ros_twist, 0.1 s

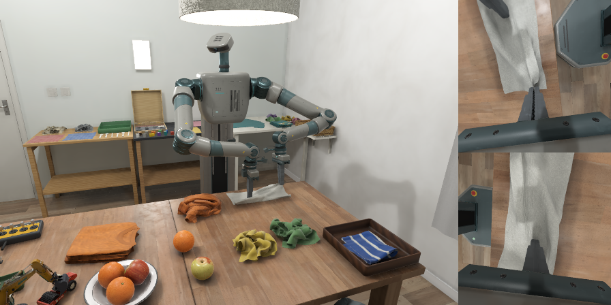R 455 25 14, 0 0 -100, 100 0 0, 0. L 401 238 42, 17 0 -99, -99 0 -17, 3. Base. Camera 1712 -487 712, -91 28 -32, 30 95 0

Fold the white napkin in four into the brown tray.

right_twist: {linear: {x: 0.000, y: 0.000, z: 0.000}, angular: {x: 0.00, y: 0.00, z: 0.00}}
right_gripper: {position: 0.000}
left_twist: {linear: {x: -0.007, y: 0.004, z: -0.032}, angular: {x: 0.01, y: -0.15, z: -0.01}}
left_gripper: {position: 0.006}
cmd_vel: {linear: {x: 0.000, y: 0.000}, angular: {z: 0.00}}
